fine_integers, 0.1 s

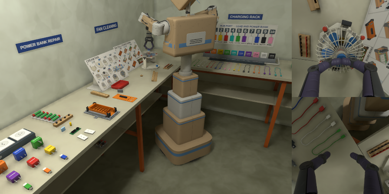R 310 -281 1047, 0 0 -100, 1 100 0, 52, tips 0 -35 146, 0 34 147. L 488 147 1043, 5 1 -100, 64 77 4, 0, tips 0 9 130, 0 -4 130. Base. Camera -1498 1083 1587, 82 -36 -46, -42 -91 -4
31030,-28070,104693,-157,-31403,26,5217,0,-3468,14633,0,3409,14681,48813,14726,104258,10546,29120,490,0,0,865,12953,0,-401,12994,0,0,0

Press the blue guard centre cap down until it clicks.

31009,-28075,104690,-156,-31399,19,5215,0,-3450,14631,0,3431,14696,48813,14809,103522,10547,29127,511,0,0,368,12650,0,329,12521,-2,2,1
